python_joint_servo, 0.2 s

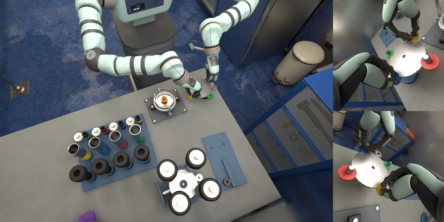R joints 86 31 -57 81 88 -74 34, 601 40 886, 1 -1 -100, 62 78 0, 3, tips 13 30 104, 20 46 105, 5 46 105. L joints 81 61 -63 115 79 -94 100, 554 146 886, 0 0 -100, -100 4 0, 3, tips 13 -30 104, 21 -45 105, 5 -46 106. Torso joints 168. Base. Camera 942 -194 1578, -40 13 -91, 36 93 -2
right.servo_j([1.494, 0.541, -1.000, 1.406, 1.532, -1.297, 0.590])
right.gripper.move(0.003)
right.move_thumb(0.013, 0.030, 0.104)
right.move_index(0.020, 0.046, 0.105)
right.move_middle(0.005, 0.046, 0.105)
left.servo_j([1.406, 1.059, -1.102, 2.015, 1.377, -1.637, 1.752])
left.gripper.move(0.003)
left.move_thumb(0.013, -0.030, 0.104)
left.move_index(0.021, -0.045, 0.105)
left.move_middle(0.005, -0.046, 0.106)
torso.move(0.168)
base.move(0.000, 0.000, 0.000)

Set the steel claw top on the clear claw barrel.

right.servo_j([1.495, 0.629, -1.020, 1.555, 1.477, -1.357, 0.863])
right.gripper.move(0.000)
right.move_thumb(0.014, 0.044, 0.099)
right.move_index(0.018, 0.039, 0.102)
right.move_middle(0.005, 0.039, 0.102)
left.servo_j([1.416, 1.040, -1.069, 1.972, 1.401, -1.546, 1.539])
left.gripper.move(0.000)
left.move_thumb(0.015, -0.045, 0.099)
left.move_index(0.019, -0.038, 0.102)
left.move_middle(0.004, -0.038, 0.101)
